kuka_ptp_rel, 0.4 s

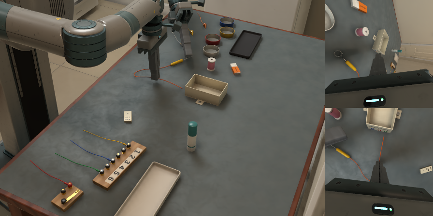R joints 93 -3 -96 103 87 -84 -86, 461 150 811, 7 1 -100, 21 -98 0, 1. L joints 89 85 -108 139 46 -24 130, 514 266 863, 63 -57 -54, 46 -29 84, 0. Torso joints 578. Camera 1187 -805 1653, -45 63 -63, 80 60 1

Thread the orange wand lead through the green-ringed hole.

R: PTP_REL {A1 -0.16, A2 -0.06, A3 0.03, A4 -2.06, A5 0.08, A6 0.04, A7 -2.00}
R: GRIP(2.4)
